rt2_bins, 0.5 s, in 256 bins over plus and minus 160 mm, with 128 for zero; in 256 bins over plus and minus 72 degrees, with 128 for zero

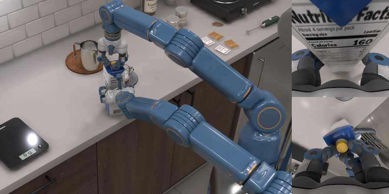R 546 -435 1153, 0 0 -100, -100 6 0, 11, tips 0 -18 113, 15 23 117, -16 8 111. L 536 -426 1023, 32 -85 -43, -93 -37 4, 61, tips 0 44 116, 16 -40 117, -15 -40 117. Camera 396 1005 2240, 1 -76 -65, -100 -5 4

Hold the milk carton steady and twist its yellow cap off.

0 126 129 129 128 128 188 255 128 128 128 129 127 128 128 128 128 128 128 128 128 128 128 153 128 128 128 128 128 128 128 128 128
